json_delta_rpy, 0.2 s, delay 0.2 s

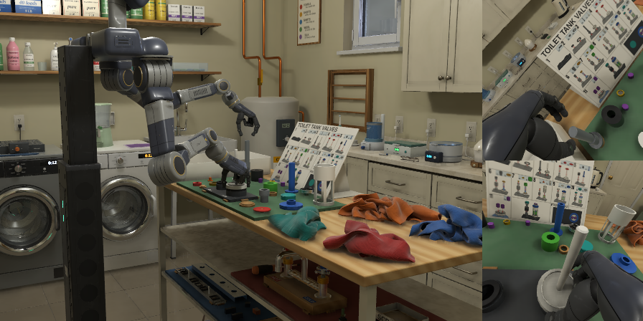R 439 -83 65, 16 38 -91, 92 -39 0, 51, tips 15 2 124, 14 92 126, 6 45 62, -10 43 56, -22 42 51. L 682 277 215, 0 0 -100, -94 35 0, 40, tips 15 -20 124, 23 -74 125, 6 -74 125, -10 -40 66, -21 -39 59. Base. Camera -468 -1840 451, 46 87 -15, 88 -47 0

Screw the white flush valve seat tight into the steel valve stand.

{"right": {"grip": 0.61, "thumb": {"thumb_x": -0.8, "thumb_y": -10.8, "thumb_z": -0.2}, "index": {"index_x": -0.5, "index_y": 10.7, "index_z": -0.3}}}
